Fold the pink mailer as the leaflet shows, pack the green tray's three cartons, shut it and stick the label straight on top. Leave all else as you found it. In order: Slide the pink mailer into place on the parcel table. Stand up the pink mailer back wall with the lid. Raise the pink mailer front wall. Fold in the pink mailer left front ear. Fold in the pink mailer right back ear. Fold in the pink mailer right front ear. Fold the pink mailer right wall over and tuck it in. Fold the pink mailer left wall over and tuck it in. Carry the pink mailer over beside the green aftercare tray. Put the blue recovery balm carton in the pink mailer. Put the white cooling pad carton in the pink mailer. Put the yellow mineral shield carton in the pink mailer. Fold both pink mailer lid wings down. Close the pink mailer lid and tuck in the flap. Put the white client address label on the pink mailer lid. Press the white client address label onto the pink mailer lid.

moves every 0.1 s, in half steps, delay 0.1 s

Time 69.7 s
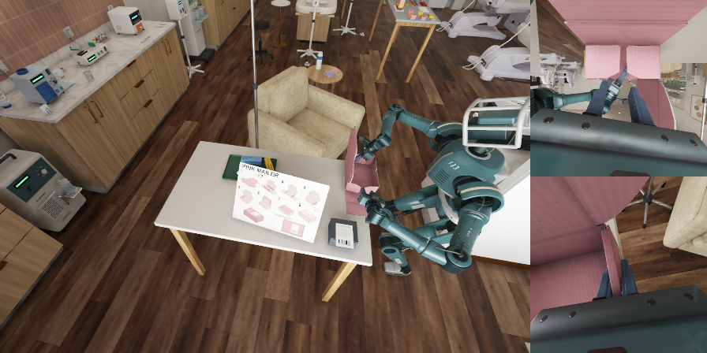C550 R630768506446584510519500598009e696722566 L629750432517542589407477528034e677724335

L507520442473520557500
L507518440473522557500
L510520439473526555500
L512522437473530551500
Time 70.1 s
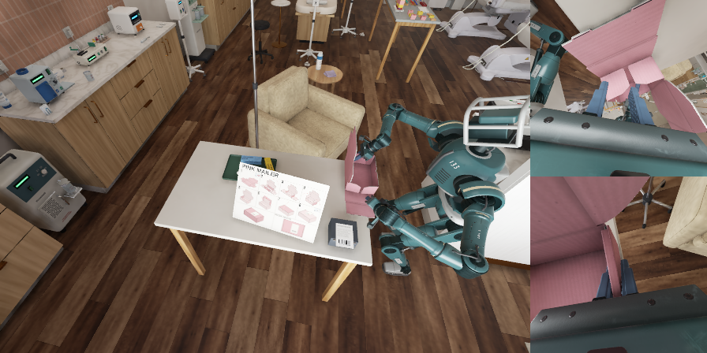C550 R630768506446584510520500598009e696722566 L631754419505564577430448548034e685720329

L514522439474534549500
L514522439474536549500
L514524439474538549500
L516524439474538547500
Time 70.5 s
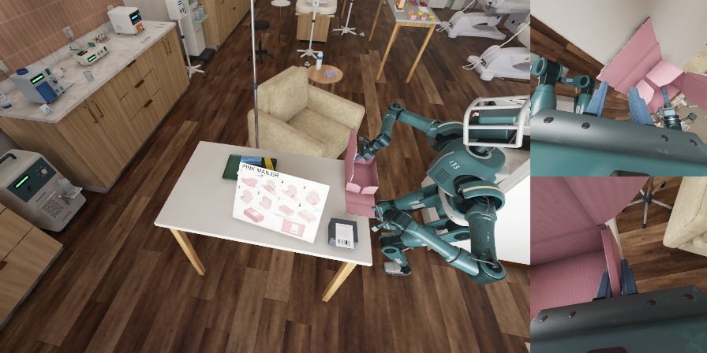C550 R630768506446584510520500598009e696722566 L634758406495578563468439573034e695719324

L513520445477534541500
L506512468485520524500
L501504490
hold
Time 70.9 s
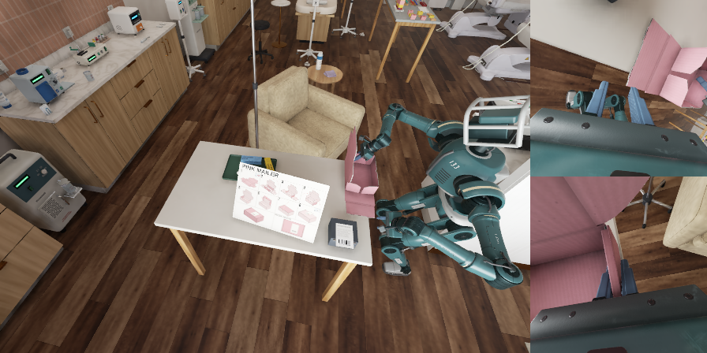C550 R630768506446584510520500598009e696722566 L637762394484584552504447585034e705718320

hold
L483496536511480489466
L469490571525462481500
L463486584529454479500
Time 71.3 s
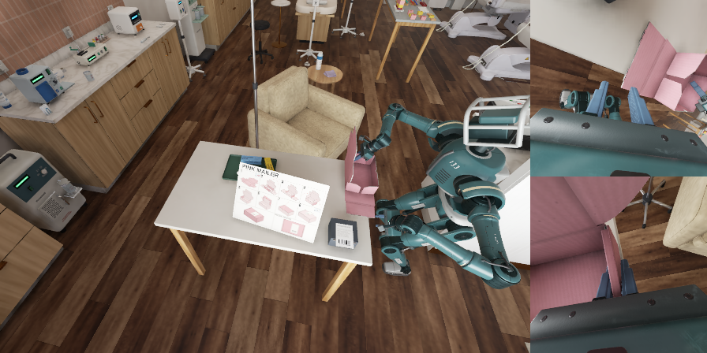C550 R630768506446584510520500598009e696722566 L635762400483581556493443582029e703718321

L462486580527454479500
L462486582527454477500
L462486580529454479500
L464486580529454479500
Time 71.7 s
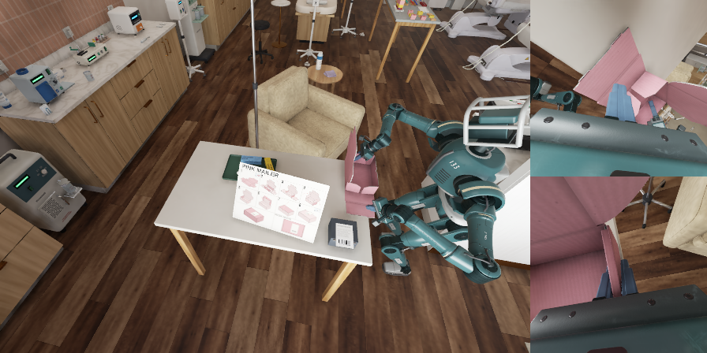C550 R630768506446584510520500598009e696722566 L626758417475573564458432560000e692720325

L464488578527456479500
L465498568520464482500e450502532
L471510557516474488500e458500529
L474522547509486495500
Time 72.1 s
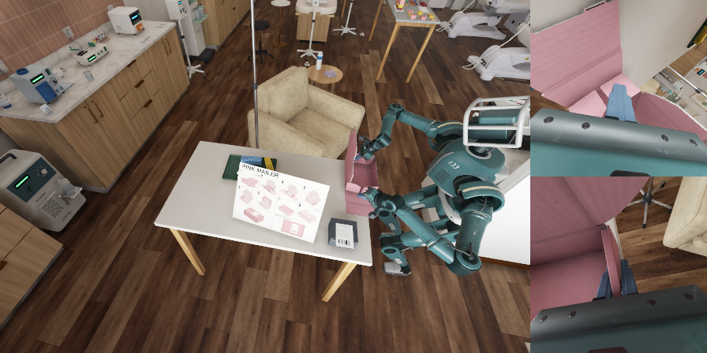C550 R630768506446584510520500598009e696722566 L619757433465566567434432532000e680722332

L478532544500498502500
L493528537485512524500
L512514532470526545500
L520504533468540548500
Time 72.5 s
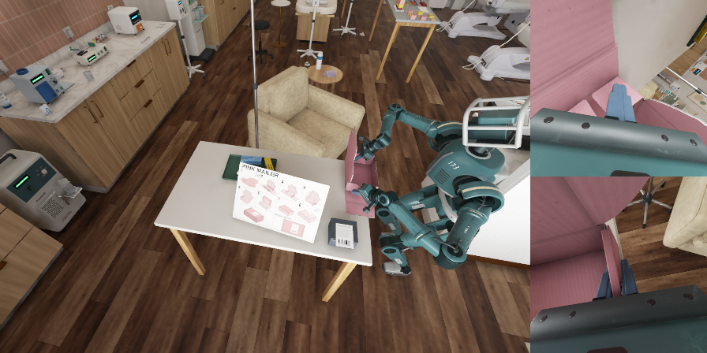C550 R630768506446584510520500598009e696722566 L617762442460565565443427538000e672724339

L516502536468550544500
L509502541469556538500
L506502547472556533500
L494502550479546524500
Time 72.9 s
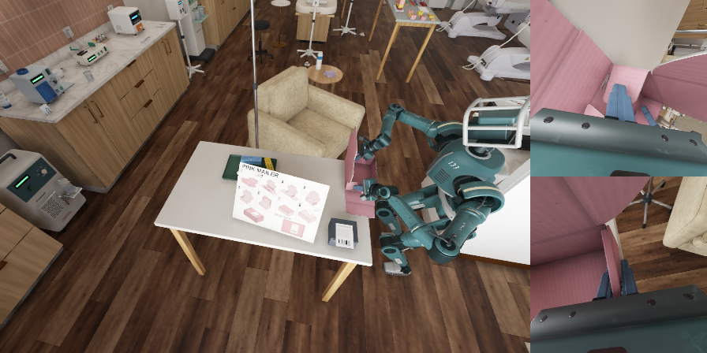C550 R630768506446584510520500598009e696722566 L620763451463567565489428568000e667722344

L482502550486532512500e464486548
L474500543491516505500e468486544
L474500533498506502500
L484502516
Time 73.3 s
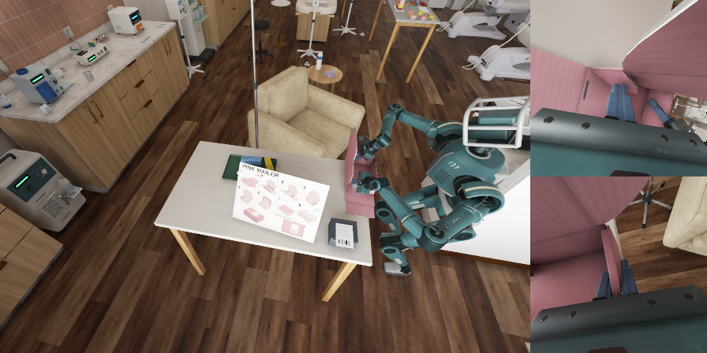C550 R630768507446584511520500598009e696722566 L616763461470570565510434575000e660719354

L496502501
L517500474
L533500446
L523502430
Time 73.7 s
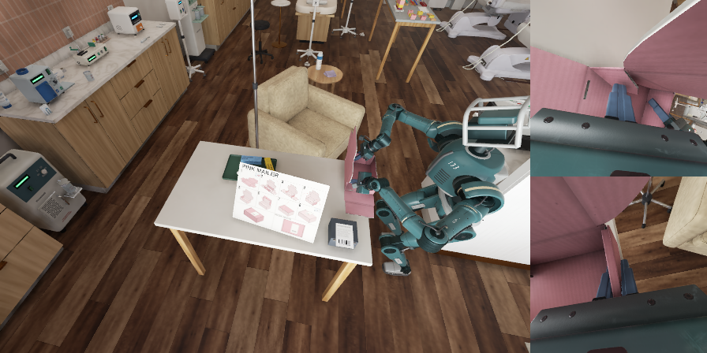C550 R630768507446584511520500598009e696722566 L618762458470569566510434574000e660720354

L507502428498500498500
L498502439500496488500
L499502447501494474500
L503500456501490460500
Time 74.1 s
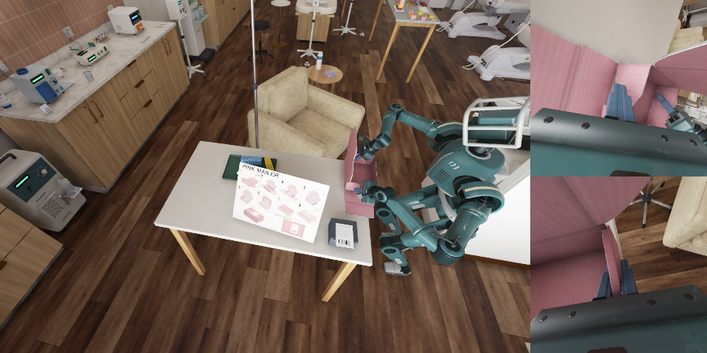C550 R630768507447584511520500598009e696722566 L620762444473571565505433574000e669720342

L509498461500488450500
L512496465501488446500
L512498465501488446500e498494500
L516496456500488448500e502494496
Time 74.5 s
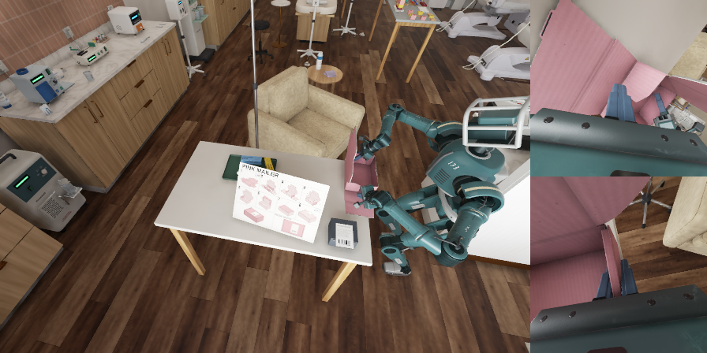C550 R630768507447584511520500598009e696722566 L622762435495576564474437573000e671720340

L521496442497490457500e514498484
L528500425493504491500e541496465
L531504411489518527500
L534508405487522543500
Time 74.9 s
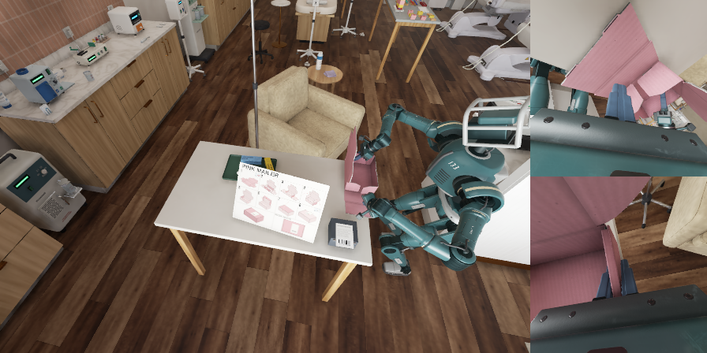C550 R630768507447584511520500598009e696722566 L627761420508578562463445575000e675719336

L532508405486524547500
L532508409486524547500
L529506417487522543500
L517504448491514527500
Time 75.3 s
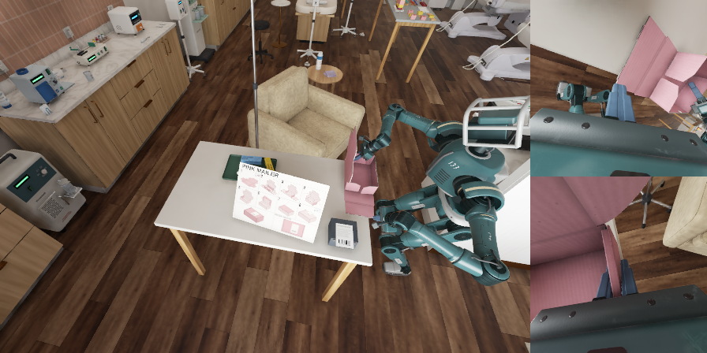C550 R630768507447584511520500598009e696722566 L635762399489583554497445584000e696719323

L504502482
hold
hold
L494548503500500498540
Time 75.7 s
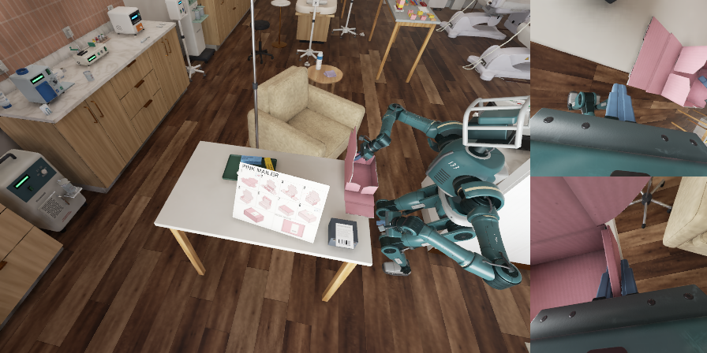C550 R630768507447584511520500598009e696722566 L636763395484584552505448585000e704719320

L491594507500502500540
L495596511500502500540
L500568516500500500540
L504536529500500500532
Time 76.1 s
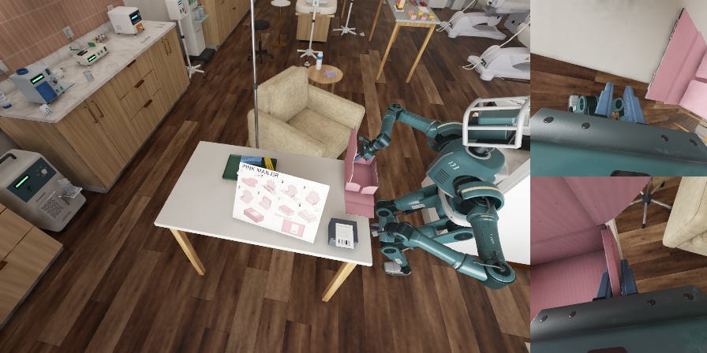C550 R630768507447584511520500598009e696722566 L635779397485584553505448585023e702720321

L507512537
L505484527
L501462510
L499446506502500498500
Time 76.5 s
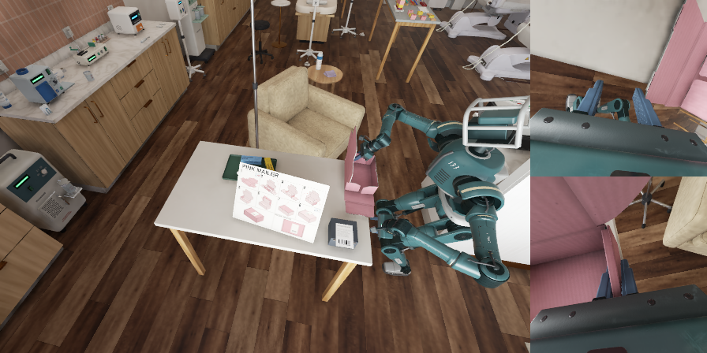C550 R630768507447584511520500598009e696722566 L637779402485584552505448585050e698721322

L500438512504500499500
L497430522507500495500
L492426533511500489500
Re500506502 L482428546514502486500e453486520
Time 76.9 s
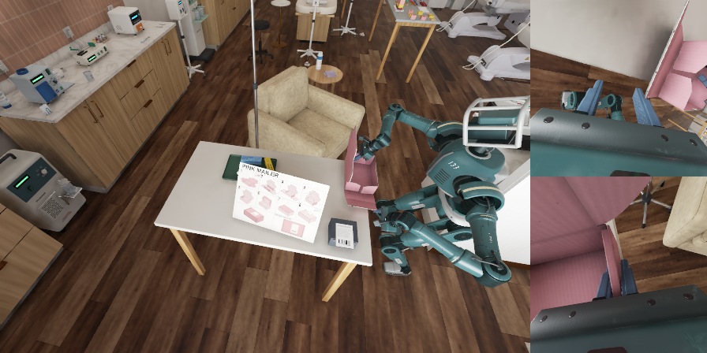C550 R630768507447584511521500598009e696722566 L637765406487582556504444583050e698720323

L475434557514506482500
L469444569517508480500
L470456575517508478500
L474468577517508480500
